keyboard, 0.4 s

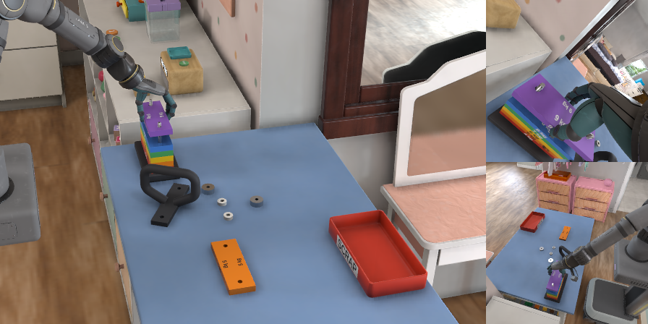R -204 944 1767, 0 100 -1, 97 0 26, 49, tips 12 9 105, 21 71 105, 5 71 105. Base. Camera 1081, 1 52 85, 100 -2 0

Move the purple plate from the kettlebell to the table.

> d1 r12 x15
